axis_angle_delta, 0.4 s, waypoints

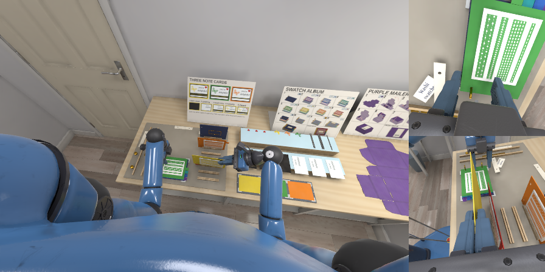R 391 -8 202, -3 82 -57, 100 7 5, 5. L 411 299 69, 0 0 -100, -100 -6 0, 50. Base. Head 11 57. Camera 99 14 860, 53 11 -84, 20 -98 0

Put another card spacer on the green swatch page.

right position: 0.0 0.0 4.9; rotation: -0.25 0.88 0.41 0.7; gripper: 0.0
left position: 3.9 0.9 -0.2; rotation: 0.23 0.34 0.91 0.6; gripper: 3.2
base: 0.0 0.0 0.0
head: -0.1 0.0
